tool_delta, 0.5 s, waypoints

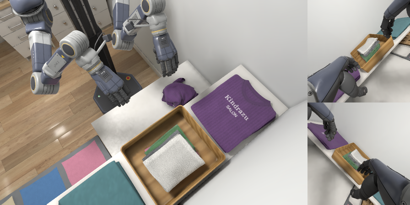R -132 666 307, 11 99 -10, 75 -15 -64, 60, tips 15 10 125, 21 84 126, 4 84 125, -13 86 122, -27 87 109. L 32 667 423, 5 99 -13, -36 14 92, 60, tips 15 -9 124, 21 -84 125, 4 -84 125, -12 -85 122, -28 -87 109. Base. Camera 1286, 0 93 37, 100 0 0

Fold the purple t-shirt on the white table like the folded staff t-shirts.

R497505504500500500499t500500500i500500500m500500500r500500500l500501500 L500494504500500500499t500500500i500500500m500500500r500499500l500500501 B483504499
